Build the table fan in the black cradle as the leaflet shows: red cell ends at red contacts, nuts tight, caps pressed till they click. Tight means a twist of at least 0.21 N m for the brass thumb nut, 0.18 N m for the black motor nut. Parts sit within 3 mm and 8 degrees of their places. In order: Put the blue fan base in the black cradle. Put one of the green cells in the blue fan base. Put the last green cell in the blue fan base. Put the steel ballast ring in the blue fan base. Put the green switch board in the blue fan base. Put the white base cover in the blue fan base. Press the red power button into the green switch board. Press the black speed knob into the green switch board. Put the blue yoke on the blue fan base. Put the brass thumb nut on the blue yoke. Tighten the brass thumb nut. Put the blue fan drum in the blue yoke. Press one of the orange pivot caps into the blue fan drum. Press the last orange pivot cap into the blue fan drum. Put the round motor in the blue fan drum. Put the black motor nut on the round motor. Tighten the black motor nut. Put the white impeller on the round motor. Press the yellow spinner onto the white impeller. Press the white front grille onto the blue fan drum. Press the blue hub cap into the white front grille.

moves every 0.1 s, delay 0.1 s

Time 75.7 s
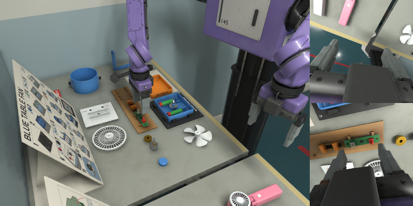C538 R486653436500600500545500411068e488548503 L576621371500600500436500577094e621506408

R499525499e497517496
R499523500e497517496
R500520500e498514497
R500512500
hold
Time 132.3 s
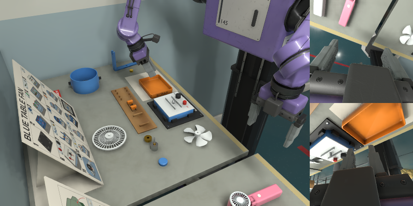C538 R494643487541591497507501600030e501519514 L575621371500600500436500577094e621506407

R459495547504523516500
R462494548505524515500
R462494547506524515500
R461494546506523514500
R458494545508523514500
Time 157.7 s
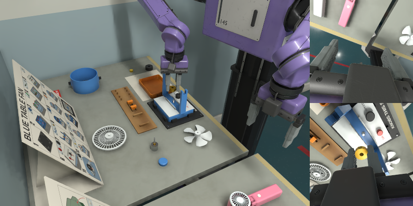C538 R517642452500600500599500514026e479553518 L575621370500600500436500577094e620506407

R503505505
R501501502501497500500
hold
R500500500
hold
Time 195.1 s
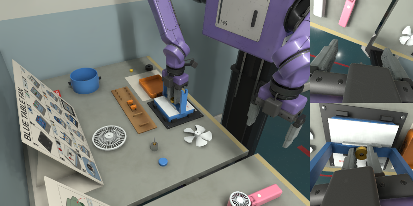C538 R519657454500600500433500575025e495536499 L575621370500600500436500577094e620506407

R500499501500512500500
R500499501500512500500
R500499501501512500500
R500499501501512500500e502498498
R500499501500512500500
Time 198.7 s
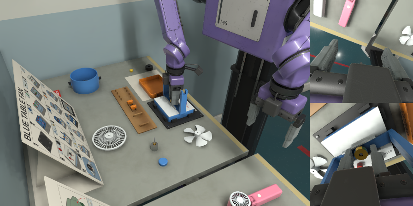C538 R518657454500600501487499599038e502531495 L575621370500600500436500577094e620506407

hold
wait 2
R500484500499500500508
R499467500e498481523
R494449503499501501500e496473539
R488441507500503500500e494472549
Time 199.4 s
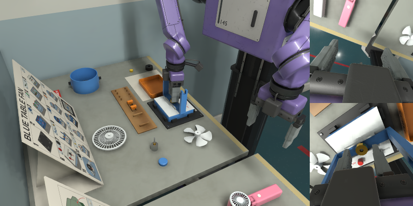C538 R518648454500600500487500599046e501526501 L575621370500600500436500577094e620506407

R479442511500505500500e493475553
R471449514500506500500e493481553
R460466518501509500500e490491548
R450482522501511500500
R442497526501513499500
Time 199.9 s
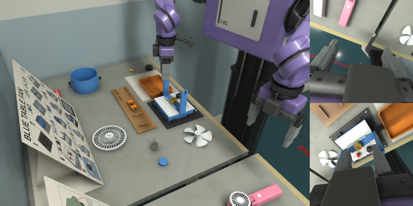C538 R504629460499600499497501600046e498519523 L575621370500600500436500577094e620506407

R438506528501514500500e484511531
R437511530501514500500
R436513530501514500500
R436514530500514500500e485517523
R436514530500514501500e485519521
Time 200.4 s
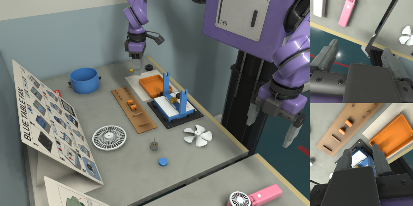C538 R478633471501600499518501598046e491524535 L575621370500600500436500577094e620506407

R436514530500514501500e486520518
R436514530501514501500e487520515
R436514530501515501500e487522512
R435514529501515501500
R435514529500515501500
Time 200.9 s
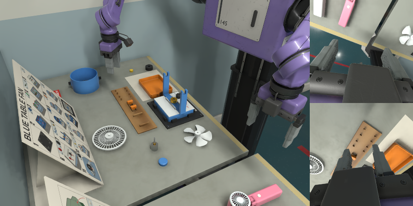C538 R451639483500600500538500593046e485534541 L575621370500600500436500577094e620506407

R436514530500514501500
R437514530500514501500e486529501
R439514528500513501500
R449513524500511501500
R461511518500509501500
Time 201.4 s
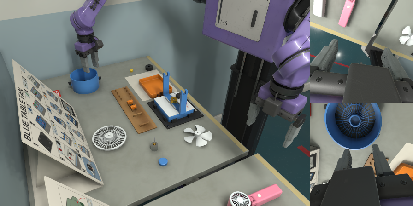C538 R425644494500600499555500583046e479545541 L574621370500600500436500577094e620506407

R477507511
hold
R496501501
hold
hold
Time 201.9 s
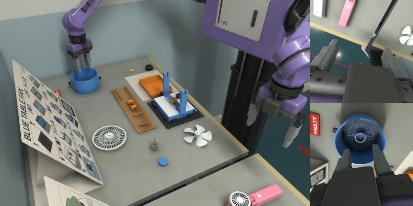C538 R419646497500600499559501581046e478549540 L575621370500600500436500577094e620506407

hold
hold
R499514499501499499500
R498528499501498499500
R498544499
R498549499
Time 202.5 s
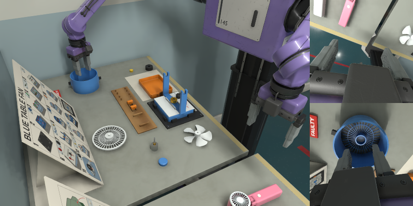C538 R419654497501600501558499582046e477554536 L575621370500600500436500577094e620506407

R500545500e495530492
R500536501e497525495
R501522501
hold
R500503499
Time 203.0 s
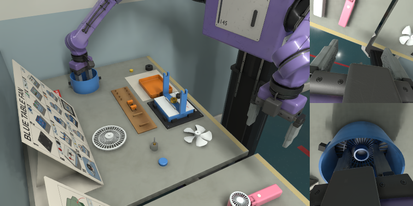C538 R418668497501600500558499582046e475563533 L575621370500600500436500577094e620506407

hold
hold
hold
R500500500500500500460
R500500500500500500460
R500500500500500500466
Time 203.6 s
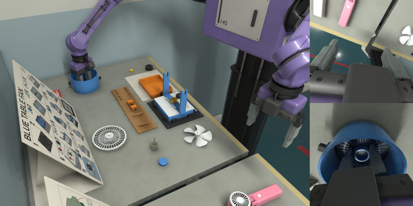C538 R418668497500600500557500582030e475563533 L575621370500600500436500577094e620506407

hold
R500492500
R500478500
R508466497499496501500
R522460491499489501500
R538463484500482500500
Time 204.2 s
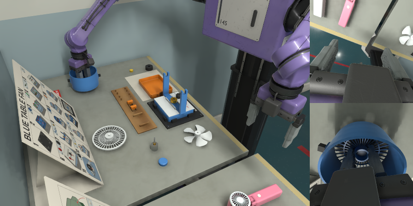C538 R419661496500600500555501583030e476555537 L574621370500600500436500577094e620506407

R550467478501476499500e511463514
R557472475501473499500
R560474474500471499500
R560474474500471499500
R561474474500471499500e512475504
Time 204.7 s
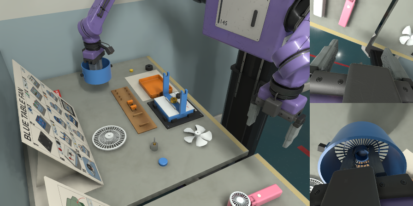C538 R441648487499600500523501597030e481540541 L574621370500600500436500577094e620506407

R561474474501471500500e511478502
R561474474501470500500
R560474473500470500500
R560474473500470499500
R561475474500470499500e510484491
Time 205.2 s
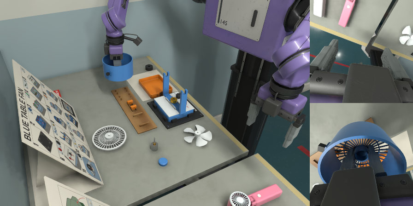C538 R466637476499600500480500598030e486531541 L575621370500600500436500577094e620506407

R561475474501470499500e509486489
R562477474500470499500e509488485
R562481473500470500500e508489480
R563486473500470500500e508491474
R564491472500469500500e507494468
